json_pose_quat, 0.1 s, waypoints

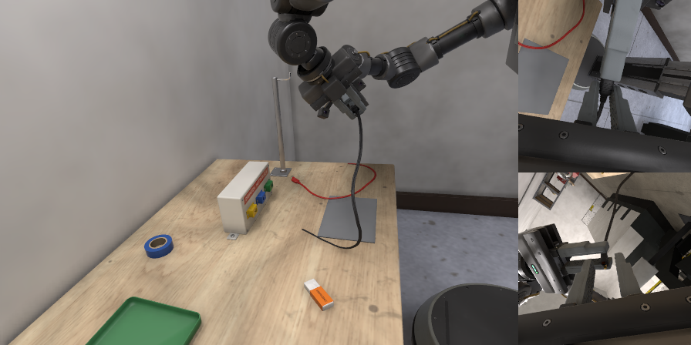R 458 224 252, -37 92 -11, -53 -30 -79, 28. L 448 257 252, -43 -52 -74, -76 -23 60, 15. Camera 320 925 435, 45 -79 -42, -89 -44 -12
{"right": {"position": [0.458, 0.224, 0.252], "rotation": [0.582, -0.736, 0.102, 0.330], "gripper": 0.028}, "left": {"position": [0.448, 0.257, 0.252], "rotation": [0.359, 0.783, -0.506, -0.040], "gripper": 0.015}}

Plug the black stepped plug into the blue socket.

{"right": {"position": [0.461, 0.175, 0.262], "rotation": [0.582, -0.736, 0.102, 0.329]}, "left": {"position": [0.453, 0.268, 0.232], "rotation": [0.338, 0.815, -0.470, -0.027], "gripper": 0.000}}
